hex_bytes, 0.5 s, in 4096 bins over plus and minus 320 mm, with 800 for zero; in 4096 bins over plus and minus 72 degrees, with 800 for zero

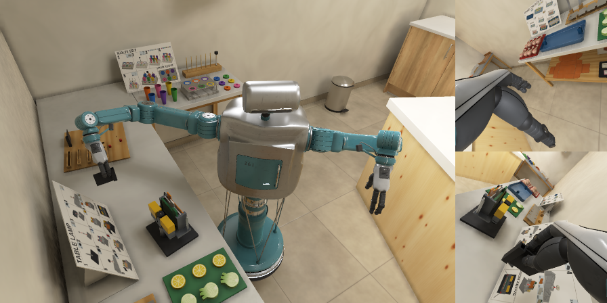R -477 880 861, 2 100 -7, 44 -7 -89, 0, tips 15 41 124, 24 53 125, 6 55 125. L 546 827 703, 0 100 0, 17 0 99, 96, tips 15 12 123, 21 -106 124, 4 -106 125. Base. Camera 1129, 2 66 75, 100 -3 0

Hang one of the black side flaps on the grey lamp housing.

A3099C7CC7FB85A393FFF800800800800800800800800800800800800800800800000800800800800800800800800800800800800
